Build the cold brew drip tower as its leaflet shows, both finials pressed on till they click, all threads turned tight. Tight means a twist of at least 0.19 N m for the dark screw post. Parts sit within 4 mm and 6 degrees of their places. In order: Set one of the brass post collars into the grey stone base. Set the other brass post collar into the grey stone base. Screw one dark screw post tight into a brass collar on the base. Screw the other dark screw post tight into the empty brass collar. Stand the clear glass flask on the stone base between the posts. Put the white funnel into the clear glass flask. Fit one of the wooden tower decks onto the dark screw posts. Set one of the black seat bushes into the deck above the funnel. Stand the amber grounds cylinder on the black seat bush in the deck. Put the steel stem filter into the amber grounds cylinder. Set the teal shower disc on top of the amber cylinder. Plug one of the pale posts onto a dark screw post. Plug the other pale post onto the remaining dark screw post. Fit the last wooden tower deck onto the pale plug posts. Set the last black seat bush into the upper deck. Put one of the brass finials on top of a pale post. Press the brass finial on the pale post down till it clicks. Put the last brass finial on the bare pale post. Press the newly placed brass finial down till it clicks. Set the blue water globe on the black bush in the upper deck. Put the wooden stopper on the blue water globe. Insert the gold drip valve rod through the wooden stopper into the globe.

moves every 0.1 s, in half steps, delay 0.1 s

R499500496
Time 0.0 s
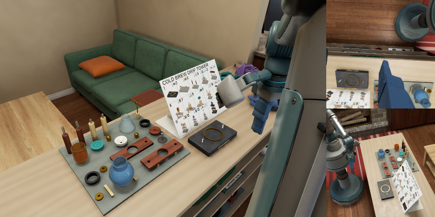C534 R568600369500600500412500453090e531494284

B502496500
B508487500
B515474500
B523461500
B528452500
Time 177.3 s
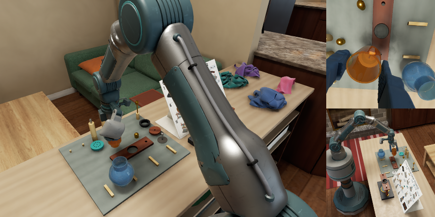C534 R454645411499600500549500413059e496521351

R623452533499502498500
R623452533
R625452532
R623452533
R623452533501502497500
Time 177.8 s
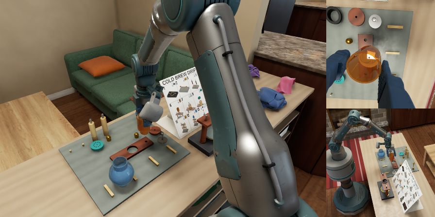C534 R486634419499600499548500412059e514511350

R623452533
R623452533499502498500
R623452533
R622452533500502500500
R622452533
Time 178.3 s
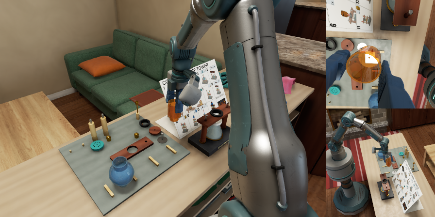C534 R517622427499600499547499412059e530506348

R622452533501502497500
R622454533
R616460530501502497500
R605470528
R579502519
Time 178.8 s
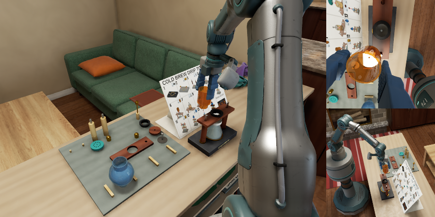C534 R548612435499600499545500411059e543506349

R550532512
R522546504
R506536500
R499520498
hold
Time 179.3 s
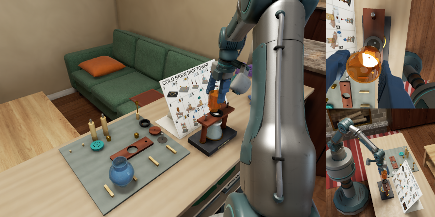C534 R557620438500600499545499411059e548510354

hold
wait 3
R496498495
hold
R496496495
hold
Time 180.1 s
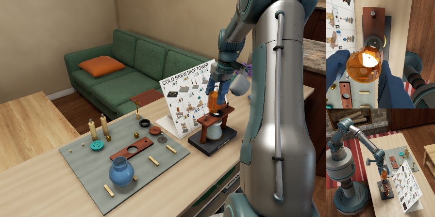C534 R557620438500600499545500411059e548510354

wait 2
R502498499
R506498500
R509500501
R509500501
R507500502
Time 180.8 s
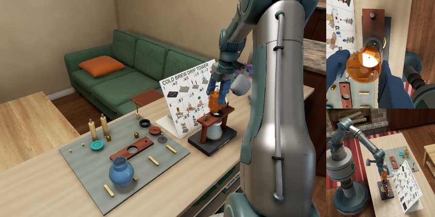C534 R558620438500600499545500411059e548510354

R507500502
R509500501
R509500501
R509498501
R507498502
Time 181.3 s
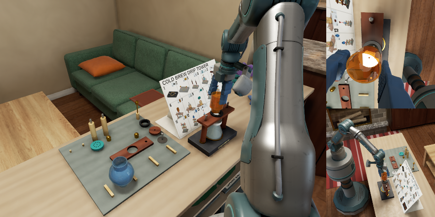C534 R560621439500600499545499411059e549511356

R507500502
R506500500
R504502499
R501506497
R499508498
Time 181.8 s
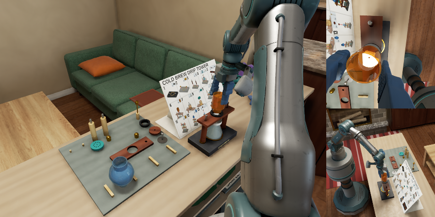C534 R562622440500600499545500411059e550512357

R499508498
R499508496
R499508496
R499508496
R499508498
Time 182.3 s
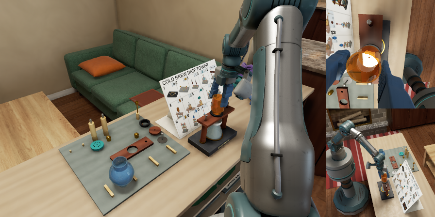C534 R562626440500600499545499411059e550513358

R499508498
R499508498
R501508496
R501508496
R501508497
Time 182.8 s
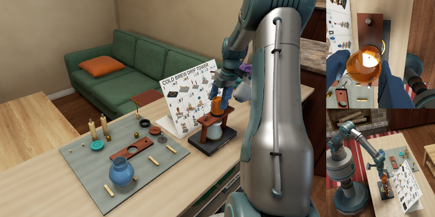C534 R562629440500600499545500411059e550514359

R501508497
R501504497
R499496496
hold
hold
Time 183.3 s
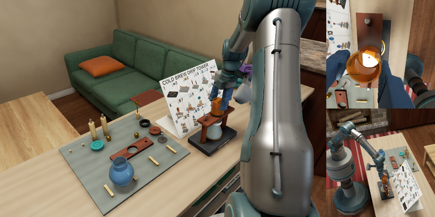C534 R562630440500600499545500411059e551515359

hold
hold
hold
R499498496500500500510
R499498496500500500509
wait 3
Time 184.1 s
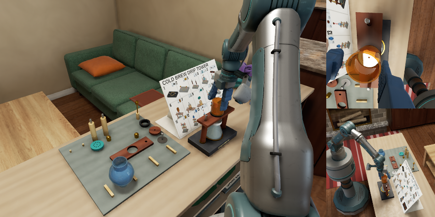C534 R562630440500600499545499411068e551515359

R501496497
hold
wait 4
R499494496
R498488494
R498472494
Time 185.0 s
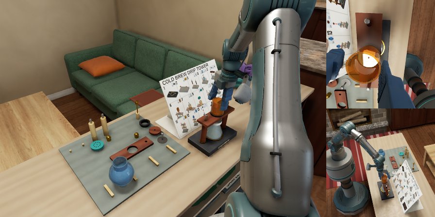C534 R563630440500600499545499411068e551515359

R499454496
R489438497
R474436496500500500460
R442462495500498500500
R415498495
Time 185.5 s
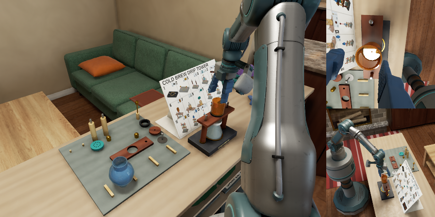C534 R560619440500600499545500411068e549511355

R394528496500498500500
R387540496502496499500
R384544492
R384544492
R385544494501498502500
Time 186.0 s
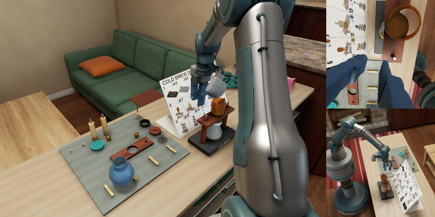C534 R535625440501600500547499412028e538512357

R387548494
R394558496
R402570495
R424586497
R446592496
